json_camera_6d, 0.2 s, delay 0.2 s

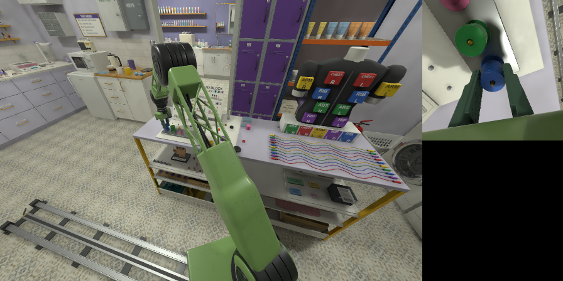R -332 -100 1049, 0 76 64, -44 58 -69, 31. Base. Head -16 40. Camera 1495, 0 -77 -64
{"arm": {"position": [-0.332, -0.100, 1.049], "rotation": [0.896, 0.287, -0.339, -0.444, 0.577, -0.685], "gripper": 0.031}, "base": [0.000, 0.000, 0.000], "head": [-0.273, 0.697]}

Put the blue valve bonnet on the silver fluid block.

{"arm": {"position": [-0.333, -0.099, 1.048], "rotation": [0.719, 0.449, -0.530, -0.695, 0.463, -0.550], "gripper": 0.028}, "base": [0.000, 0.000, 0.000], "head": [-0.274, 0.697]}
